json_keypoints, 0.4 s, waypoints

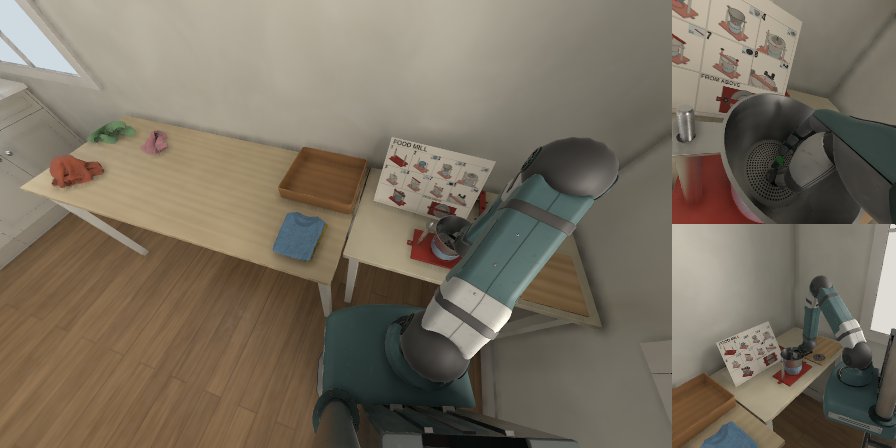R 458 -265 94, 25 11 -96, 57 -82 5, 14, tips 15 25 124, 15 65 126, 6 44 73. Base. Head 2 56. Camera 11 175 863, 55 2 -83, 3 -100 0
{"arm": {"points": [428.2, -278.7, 209.7, 448.4, -251.3, 93.4, 467.8, -279.5, 95.2], "thumb": [14.8, 25.0, 124.1], "index": [15.0, 65.1, 125.8], "middle": [6.3, 43.5, 73.2]}, "base": [0.0, 0.0, 0.000], "head": [0.029, 0.984]}

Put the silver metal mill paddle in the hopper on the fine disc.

{"arm": {"points": [420.3, -307.1, 276.9, 445.2, -280.0, 161.3, 463.1, -310.7, 163.4], "thumb": [14.8, 24.9, 124.2], "index": [15.0, 68.1, 124.8], "middle": [6.1, 43.6, 74.3]}, "head": [0.027, 0.984]}
